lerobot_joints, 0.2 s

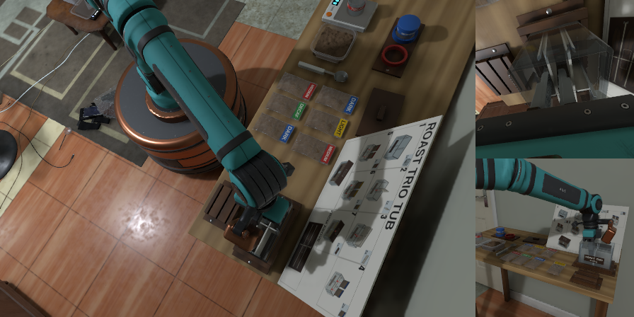R joints -8 15 92 -7 69 68, 815 91 855, 7 -12 -99, 84 55 0, 13. Camera 984 97 1640, -39 1 -92, 45 87 -18
{"j1.pos": -8.4, "j2.pos": 14.7, "j3.pos": 92.3, "j4.pos": -7.4, "j5.pos": 69.1, "j6.pos": 67.9, "grip.pos": 12}

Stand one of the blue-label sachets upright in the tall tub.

{"j1.pos": -8.4, "j2.pos": 14.1, "j3.pos": 90.6, "j4.pos": -7.3, "j5.pos": 71.3, "j6.pos": 67.5, "grip.pos": 12}
